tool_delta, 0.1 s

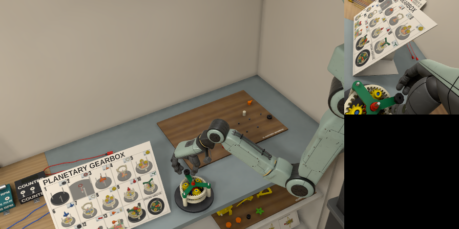R -30 1169 1056, -1 100 1, -94 -1 35, 33, tips 20 30 149, 31 82 150, 8 83 150, -13 48 79. Base. Camera 1271, -5 64 77, 100 8 0

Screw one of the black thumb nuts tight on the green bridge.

R500500500500500501499t500501500i500499500m500498500r500500499 B500500500
